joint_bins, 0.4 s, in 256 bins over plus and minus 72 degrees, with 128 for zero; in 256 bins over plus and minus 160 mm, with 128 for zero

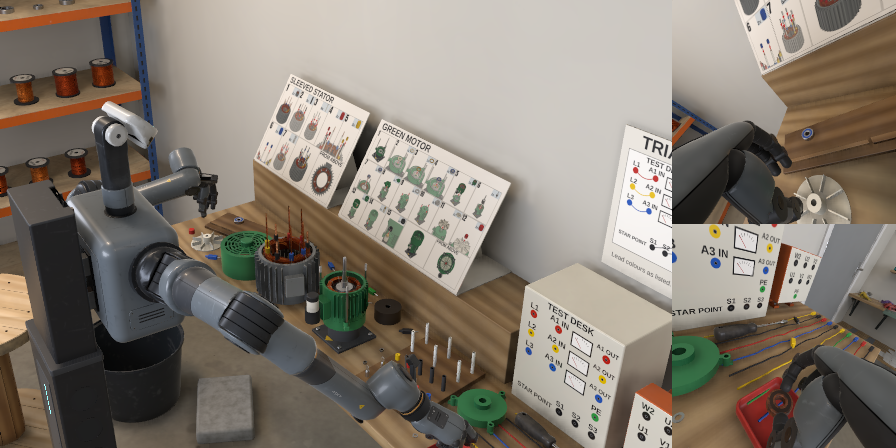R joints 51 107 -100 102 24 -22 135, 500 -601 49, 28 17 -94, 52 -86 0, 14, tips 18 24 108, 26 66 109, 6 45 63, -14 43 56. L joints -15 55 13 124 27 -86 60, 452 506 119, 0 0 -100, -70 -72 1, 36, tips 17 -20 123, 26 -73 125, 6 -73 125, -13 -40 67. Torso joints 610. Base. Camera -402 -1595 1292, 46 74 -48, 85 -53 0

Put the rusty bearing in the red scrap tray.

118 119 130 115 112 135 145 0 128 128 128 128 128 128 128 128 128 128 128 128 128 128 128 128 128 128 128 97 128 128 128 128 128 128 128 128 128 128 128 128 128 128 128 128
